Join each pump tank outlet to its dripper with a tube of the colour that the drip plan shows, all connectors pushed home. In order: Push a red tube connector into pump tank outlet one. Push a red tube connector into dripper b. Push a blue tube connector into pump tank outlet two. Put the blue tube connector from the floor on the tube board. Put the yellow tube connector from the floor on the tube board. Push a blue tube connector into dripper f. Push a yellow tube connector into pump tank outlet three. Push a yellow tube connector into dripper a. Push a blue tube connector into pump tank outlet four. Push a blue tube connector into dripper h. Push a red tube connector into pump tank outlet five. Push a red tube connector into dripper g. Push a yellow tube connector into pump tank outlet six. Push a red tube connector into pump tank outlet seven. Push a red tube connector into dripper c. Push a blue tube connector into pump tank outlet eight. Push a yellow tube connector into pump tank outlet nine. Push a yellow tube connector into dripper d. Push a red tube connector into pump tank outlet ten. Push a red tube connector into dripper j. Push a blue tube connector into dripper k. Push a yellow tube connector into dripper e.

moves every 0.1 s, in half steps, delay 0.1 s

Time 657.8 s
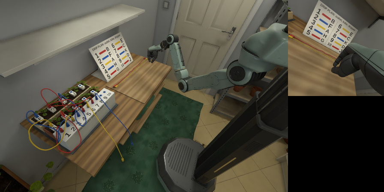C546 R531663517497600506419494559000t519545649i522567650m508553590r487548580e591659438

R535524579533500481500
R535526581533500481500
R535526581535500481500
R535526579535500483500
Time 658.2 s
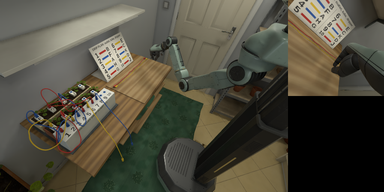C546 R540669536511595529418492557000t519545649i522567650m508553590r487548580e592659439

R533526579535500483500
R533528581535500481500
R532526575533500483500
R519516545520500490500
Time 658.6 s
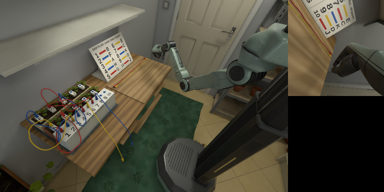C546 R549674555524582551417491555000t519545649i522567650m508553590r487548580e594659439

hold
R498498498
hold
R498500498502500500500
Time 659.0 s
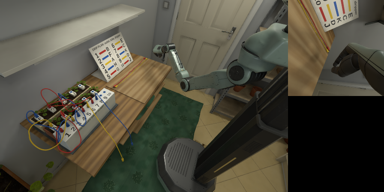C546 R551675559527579556416490554000t519545649i522567650m508553590r487548580e594659439

hold
B504500500
B514500500
B527500500
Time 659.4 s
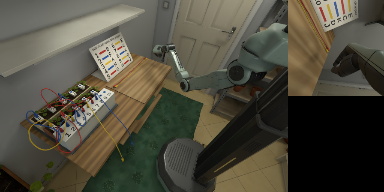C546 R550675560527578557416489554000t519545649i522567650m508553590r487548580e592659440

B539500500
B546500500
B549500500
B546500500
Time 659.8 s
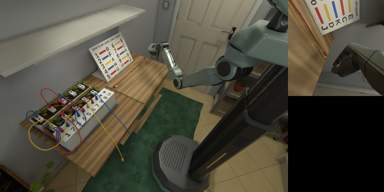C546 R533676568527578556416490554000t519545649i522567650m508553590r487548580e575659449

R502498500 B539500500
B528500500
B515500500
hold
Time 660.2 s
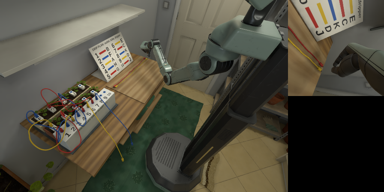C546 R519676576527578556416490554000t519545649i522567650m508553590r487548580e563659455

hold
hold
hold
hold
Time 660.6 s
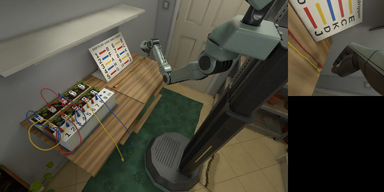C546 R520675575527578556416490554000t519545649i522567650m508553590r487548580e564659455

hold
hold
R502534498500498500500
R502570498500494500500
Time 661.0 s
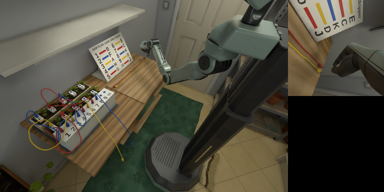C546 R520676575527578557416489554000t519545649i522567650m508553590r487548580e564660454

R504582497500494500500
R505572497500496500500
R503558495
R504540499500498502500
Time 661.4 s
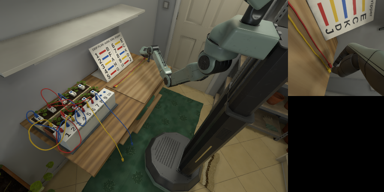C546 R521693575525578557414490551000t519545649i522567650m508553590r487548580e566663451

R518520507498496502500
R533506514496496503500
R535498523496496503500
R533498530495496503500
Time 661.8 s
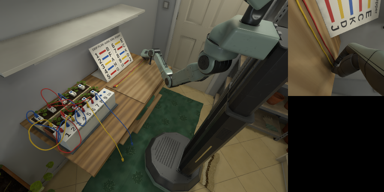C546 R525697577522580556413489549000t519545649i522567650m508553590r487548580e569662453

R530498537495496503500
R528500539495496503500
R524500538
R519502535t500499500i500501500
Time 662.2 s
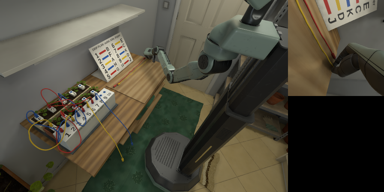C546 R532697585519582554412489547000t519545649i522567650m508553590r487548580e572656461

R510502520t500495500i499505500
Rt500492500i499508500
R500500500500500500500t500490500i499510500
Rt500492500i499508500
